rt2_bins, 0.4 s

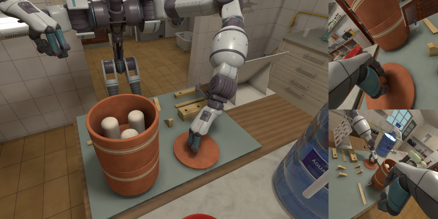R 598 -281 400, 0 0 -100, 71 70 0, 11, tips 24 36 133, 26 80 135, 8 54 92. L 832 166 60, 2 0 -100, -58 82 0, 26, tips 22 -37 153, 30 -82 154, 6 -84 154. Base. Camera 1247 -149 656, -71 28 -64, 35 94 2

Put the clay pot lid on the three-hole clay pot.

0 128 128 128 128 128 128 231 128 128 128 128 128 128 128 128 128 128 128 153 128 128 128 231 128 128 128 128 128 128 128 128 128 128 128 128
